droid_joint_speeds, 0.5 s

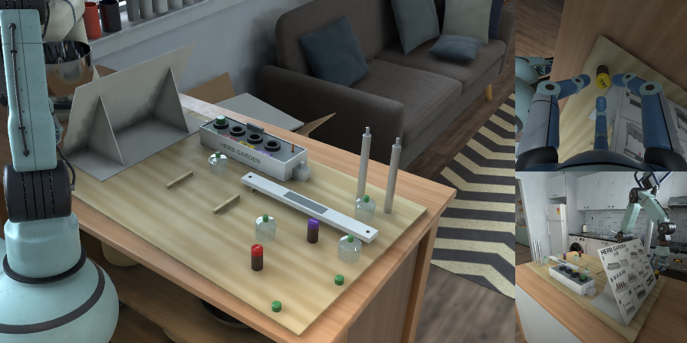R joints -58 18 112 -9 45 67, 227 377 91, 0 1 -100, 100 -6 0, 38, tips 0 -27 147, 24 14 147, -23 13 147. Torso joints 280. Base. Camera -524 -929 889, 67 51 -54, 60 -80 0

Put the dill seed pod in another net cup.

[0.03, 0.09, 0.03, -0.02, -0.12, 0.01, 0.84, 0.000, 0.016, 0.000, -0.016, -0.009, 0.000, 0.013, -0.008, 0.000, 0.000, 0.000, 0.000, 0.000]
